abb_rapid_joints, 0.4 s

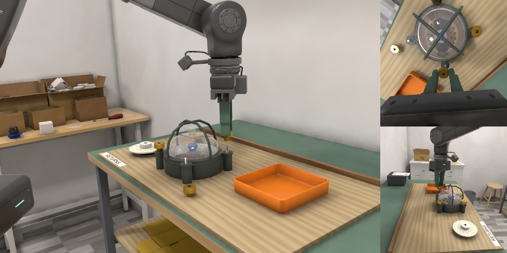R joints -19 46 70 0 64 -152, 628 131 106, 0 0 -100, 14 99 0, 23. Torso joints 413. Camera 615 -608 298, -9 97 -24, 100 8 -5
MoveAbsJ [-19.4,45.6,69.7,0.0,64.5,-152.4], vmax, fine, tool0;
g_MoveTo 23.5;
Set_torso [413.5];

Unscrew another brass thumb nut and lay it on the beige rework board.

MoveAbsJ [-12.4,41.5,72.2,0.0,66.2,-119.2], vmax, fine, tool0;
g_MoveTo 0.4;
